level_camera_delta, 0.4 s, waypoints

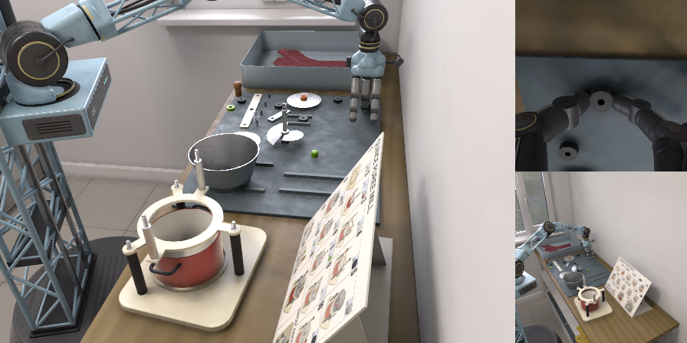R 299 675 1357, 0 100 0, -24 0 -97, 24, tips 0 -25 175, 30 108 170, 0 22 178, -30 111 168. Base. Camera 711, -4 56 83, 100 7 0

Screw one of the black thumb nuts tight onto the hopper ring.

R489464478500500500485t500511496i500493504m500483493r500489507 B500500500
